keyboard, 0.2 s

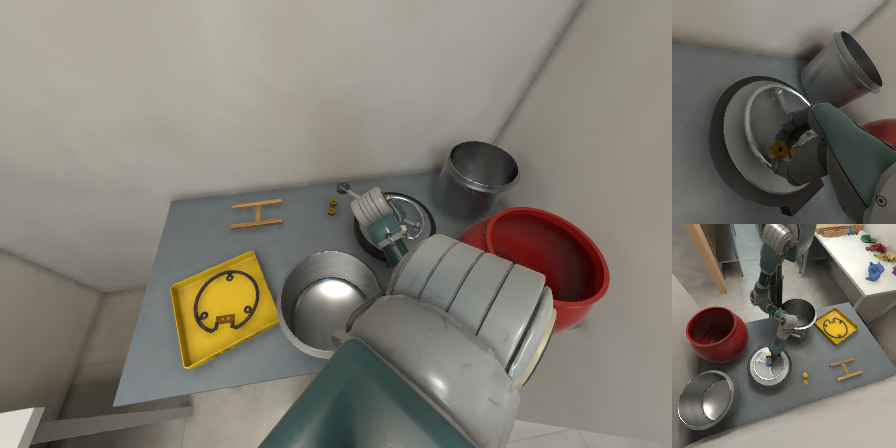R 137 630 422, 0 100 -1, 67 1 74, 20, tips 14 30 124, 23 67 125, 5 63 124, -10 43 56, -22 42 51. Base. Head -48 56. Camera 733, 0 83 56, 100 0 0

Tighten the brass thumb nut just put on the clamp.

> q8 z2 thumb 1 -1 0 index 0 2 0 middle 0 1 0
